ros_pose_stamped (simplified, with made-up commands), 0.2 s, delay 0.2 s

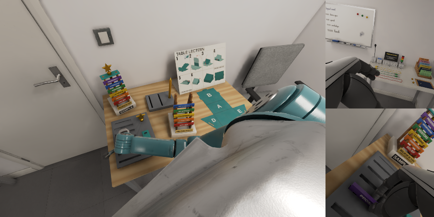R 435 -98 831, -2 1 -100, 93 -36 -2, 4, tips 15 36 125, 21 55 126, 4 55 126. L 381 484 1344, 75 14 -64, 15 -99 -4, 96, tips 15 12 123, 21 -106 124, 4 -106 125. Base. Head -42 51. Camera 90 -51 1479, 47 -42 -77, -67 -75 0
right_pose: {position: {x: 0.4349, y: -0.0982, z: 0.8309}, orientation: {x: -0.826, y: -0.564, z: 0.005, w: 0.007}}
right_gripper: {position: 0.0040}
right_thumb: {thumb_x: 0.0152, thumb_y: 0.0363, thumb_z: 0.1247}
right_index: {index_x: 0.0211, index_y: 0.0553, index_z: 0.1256}
right_middle: {middle_x: 0.0041, middle_y: 0.0552, middle_z: 0.1259}
left_pose: {position: {x: 0.3812, y: 0.4844, z: 1.3445}, orientation: {x: -0.905, y: -0.061, z: -0.419, w: 0.051}}
left_gripper: {position: 0.0960}
left_thumb: {thumb_x: 0.0151, thumb_y: 0.0120, thumb_z: 0.1231}
left_index: {index_x: 0.0212, index_y: -0.1056, index_z: 0.1243}
left_middle: {middle_x: 0.0041, middle_y: -0.1062, middle_z: 0.1253}
base: {forward: 0.0000, left: 0.0000, turn_left: 0.000}
head: {pan: -0.729, tilt: 0.887}

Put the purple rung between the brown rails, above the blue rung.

right_pose: {position: {x: 0.4348, y: -0.0981, z: 0.8397}, orientation: {x: -0.826, y: -0.564, z: 0.005, w: 0.007}}
right_gripper: {position: 0.0000}
right_thumb: {thumb_x: 0.0161, thumb_y: 0.0484, thumb_z: 0.1207}
right_index: {index_x: 0.0210, index_y: 0.0494, index_z: 0.1228}
right_middle: {middle_x: 0.0042, middle_y: 0.0501, middle_z: 0.1240}
